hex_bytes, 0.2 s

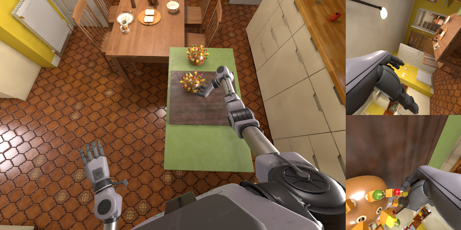R 167 756 441, -86 38 34, -7 58 -81, 0, tips 13 37 123, 22 59 125, 5 45 63, -12 43 56, -28 41 50. L -355 580 -4, -63 61 49, -1 62 -78, 96, tips 15 12 123, 26 -105 124, 5 -106 125, -16 -106 122, -40 -102 103. Base. Camera 840, 0 95 31, 100 0 0

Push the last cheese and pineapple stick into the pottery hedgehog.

83D7E4832800800800FFF800800800800800800800800800800800800800800800800800800800800800000800800800800800800800800800800800800800800800800800800
